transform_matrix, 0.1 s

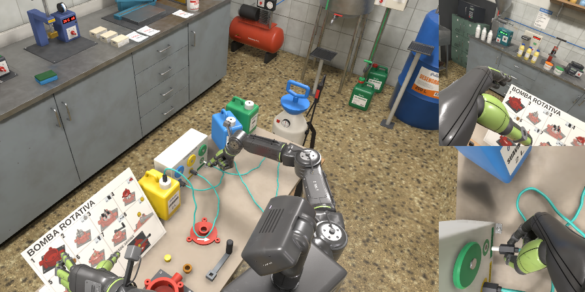R 672 -310 58, 46 65 -61, 5 -70 -71, 4, tips 11 35 124, 16 61 125, 7 45 62, -10 43 56, -22 42 51. L 336 340 405, 79 -33 -52, -48 -86 -18, 96, tips 15 12 123, 21 -106 124, 4 -106 125, -13 -107 122, -28 -104 102. Base. Camera -193 432 1180, 55 -50 -66, -64 -76 4
right matrix: 0.888 0.046 0.457 0.672 -0.295 -0.704 0.646 -0.310 0.352 -0.709 -0.612 0.058; gripper: 0.004; thumb: 0.011 0.035 0.124; index: 0.016 0.061 0.125; middle: 0.007 0.045 0.062; ring: -0.010 0.043 0.056; little: -0.022 0.042 0.051
left matrix: 0.386 -0.478 0.789 0.336 -0.387 -0.861 -0.332 0.340 0.837 -0.177 -0.517 0.405; gripper: 0.096; thumb: 0.015 0.012 0.123; index: 0.021 -0.106 0.124; middle: 0.004 -0.106 0.125; ring: -0.013 -0.107 0.122; little: -0.028 -0.104 0.102
base: 0.000 0.000 0.000

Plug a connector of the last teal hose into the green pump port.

right matrix: 0.884 0.020 0.467 0.675 -0.317 -0.709 0.630 -0.308 0.343 -0.705 -0.620 0.058; gripper: 0.000; thumb: 0.015 0.045 0.121; index: 0.017 0.052 0.122; ring: -0.010 0.043 0.055
left matrix: 0.386 -0.477 0.790 0.336 -0.387 -0.861 -0.331 0.340 0.838 -0.178 -0.516 0.406
